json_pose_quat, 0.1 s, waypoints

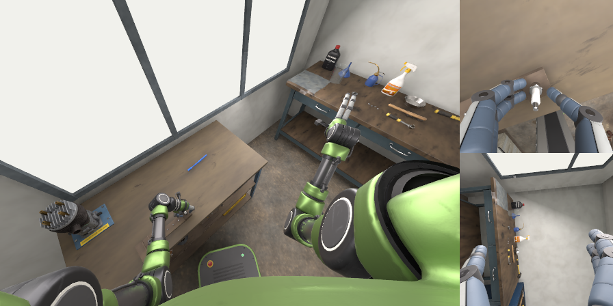R 547 -614 535, 77 -64 0, 0 0 100, 126, tips 0 -87 139, 12 86 140, -12 85 140. L 413 182 44, 0 0 -100, 2 -100 0, 32, tips 0 25 145, 12 -24 146, -12 -24 147. Base. Camera 104 -17 1029, 56 -12 -82, -22 -98 0
{"right": {"position": [0.547, -0.614, 0.535], "rotation": [0.641, 0.640, 0.300, 0.299], "gripper": 0.126, "thumb": [0.000, -0.087, 0.139], "index": [0.012, 0.086, 0.140], "middle": [-0.012, 0.085, 0.140]}, "left": {"position": [0.413, 0.182, 0.044], "rotation": [0.001, 1.000, 0.009, -0.001], "gripper": 0.032, "thumb": [0.000, 0.025, 0.145], "index": [0.012, -0.024, 0.146], "middle": [-0.012, -0.024, 0.147]}, "base": [0.000, 0.000, 0.000]}

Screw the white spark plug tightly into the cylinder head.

{"right": {"position": [0.547, -0.613, 0.536], "index": [0.012, 0.087, 0.139], "middle": [-0.012, 0.086, 0.139]}, "left": {"position": [0.413, 0.182, 0.043], "gripper": 0.022, "thumb": [0.000, 0.020, 0.145], "index": [0.012, -0.019, 0.146], "middle": [-0.012, -0.019, 0.147]}, "base": [-0.001, 0.000, 0.000]}
